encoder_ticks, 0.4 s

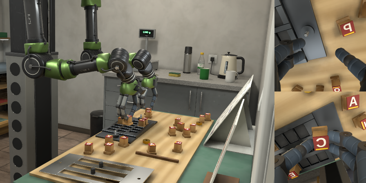R joints -9 -2 106 32 -84 120, 464 -106 109, 0 -4 -100, -33 -94 4, 19, tips 0 -17 145, 12 19 146, -12 19 147. L joints -17 -4 105 -37 -96 -100, 445 169 93, -1 -5 -100, 36 93 -5, 48, tips 0 33 145, 12 -32 147, -12 -32 146. Torso joints 766. Base. Camera 937 -1173 442, -37 91 -19, 92 39 5
1945,2021,3253,2417,1092,3416,19,0,-17,145,12,19,146,-12,19,147,1850,2006,3240,1622,955,915,48,0,33,145,12,-32,147,-12,-32,146,766,0,0,2048

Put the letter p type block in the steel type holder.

1870,1918,3337,2460,1027,3296,4,0,-4,141,12,9,144,-12,9,143,1942,2018,3210,1610,831,1097,49,0,33,145,12,-32,147,-12,-32,146,766,0,0,2048
